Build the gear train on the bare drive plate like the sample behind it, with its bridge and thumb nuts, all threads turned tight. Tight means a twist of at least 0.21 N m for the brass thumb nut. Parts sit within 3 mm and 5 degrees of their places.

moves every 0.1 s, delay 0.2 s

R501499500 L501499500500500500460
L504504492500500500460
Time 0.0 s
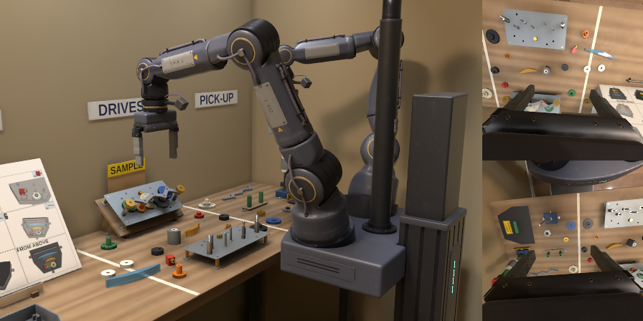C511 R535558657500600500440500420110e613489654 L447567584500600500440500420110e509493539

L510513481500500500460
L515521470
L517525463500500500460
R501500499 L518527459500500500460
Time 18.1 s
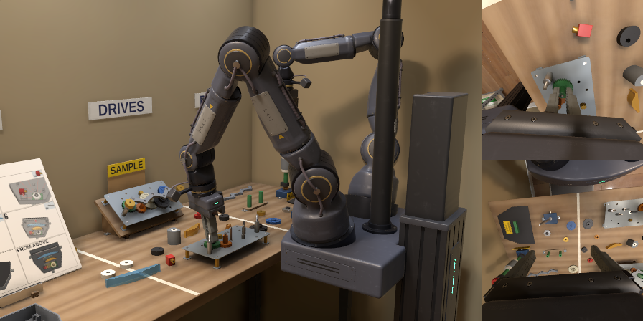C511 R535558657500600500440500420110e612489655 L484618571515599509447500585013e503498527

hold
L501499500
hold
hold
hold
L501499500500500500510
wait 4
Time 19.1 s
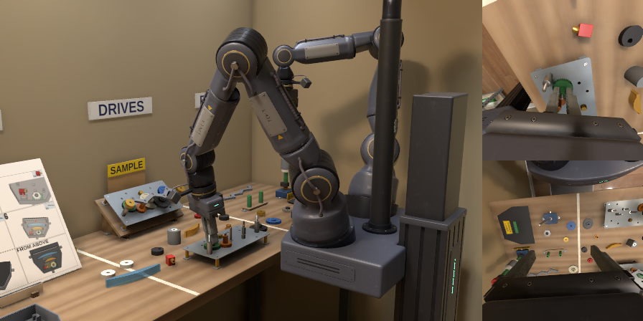C511 R535558657500600500440500420110e612489655 L484618571515599509447500585013e503498527

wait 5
L501500499
hold
hold
R488507507500500500460 L501485500
R474515514500500500460 L501469499500499501500
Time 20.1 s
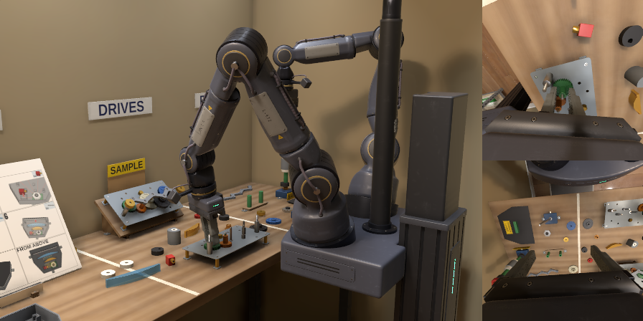C511 R535558657500600500440500420110e613489655 L484619571515599509447500585023e503498527

R465521520500500500460 L500458496500492501500
R460524522500500500460 L502453489499484502500
R458525523500500501460 L505456478497476503500
R458525523500500501460 L507463467496471502500
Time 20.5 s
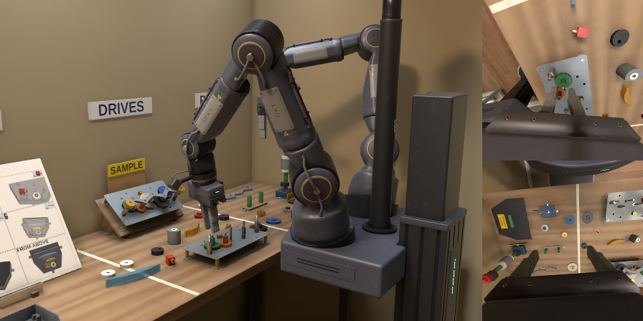C511 R520566665501600500440500420075e596491660 L483602569511599510437499578023e521491525

R457525523501500501472 L507471459497469502500
R457525523501500501500 L508478456496469502500
R457525523 L509480453495469502500
R458525523 L509480453495470501500
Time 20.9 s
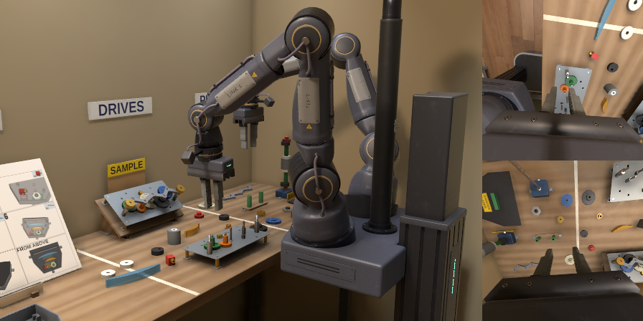C511 R504576674501600500440500420032e576499665 L486590555504600508412500547023e546487526

R457526524 L509481453495470500500
R459527523 L508483457495473500500e519499518
R463533520 L507487465497482500500
R469539516 L505491476498491500500
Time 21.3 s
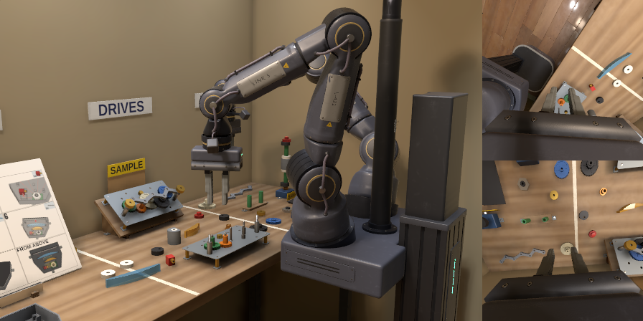C511 R485588684501600500440500420032e557513669 L489581535500600503400500504023e560487532

R477544512 L503494486499496500500
R486543508
R494535504
R498525502
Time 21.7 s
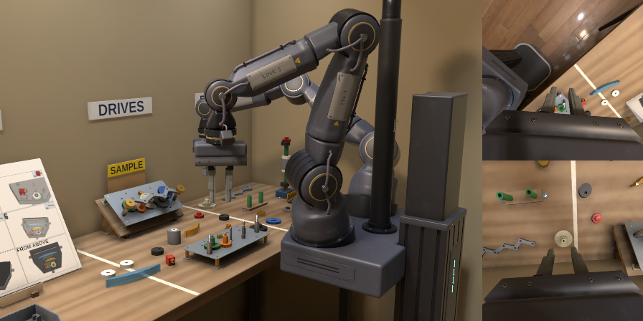C511 R473606691501600500440500420032e545529671 L491578526500600501400500490023e562487534

R500513500
L501500500
hold
hold
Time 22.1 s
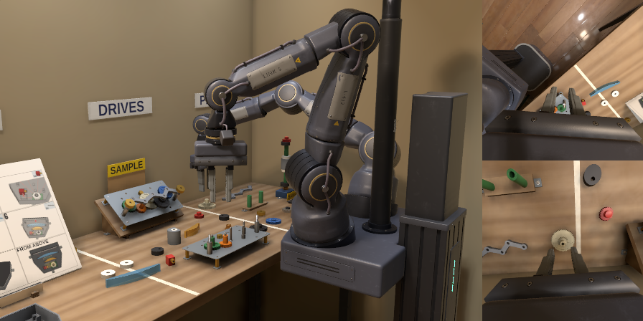C511 R471615691500600500440500420032e543532672 L491578526500600500400500490023e562487534

R501499500
hold
hold
R502498500
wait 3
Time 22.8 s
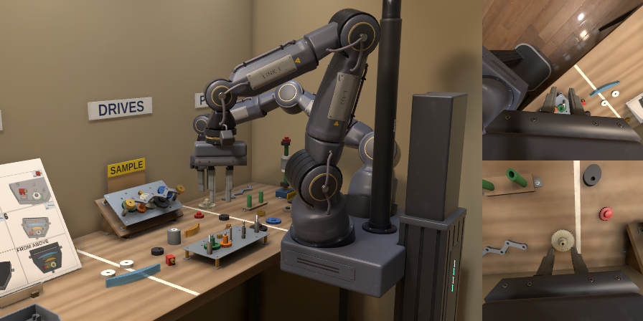C511 R471615691500600500440500420032e544532672 L491578526500600500400500490023e562487534

R502508499
R503516498
R503519498
R501519499
